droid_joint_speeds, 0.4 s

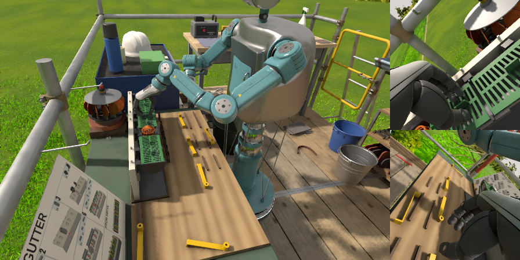R joints 34 35 -47 127 56 -69 -11, 361 -41 901, 5 13 -99, 26 96 14, 33, tips 15 23 124, 24 71 125, 6 70 125. L joints 60 11 -52 87 17 -89 51, 592 56 936, 2 0 -100, -100 -3 -2, 24, tips 15 -27 124, 24 -66 125, 7 -66 125. Torso joints 311. Base. Camera 619 960 1456, -23 -79 -57, -97 25 4

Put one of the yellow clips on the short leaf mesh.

[-0.17, 0.50, 0.37, -0.21, 0.80, 0.42, -0.72, 0.66, 0.000, 0.000, 0.000, 0.000, 0.000, 0.000, 0.000, 0.000, 0.000, -0.02, 0.22, 0.10, 0.43, 0.36, -0.10, -0.38, 0.66, 0.000, 0.000, 0.000, 0.000, 0.000, 0.000, 0.000, 0.000, 0.000, 0.000, 0.000, 0.000, 0.000]
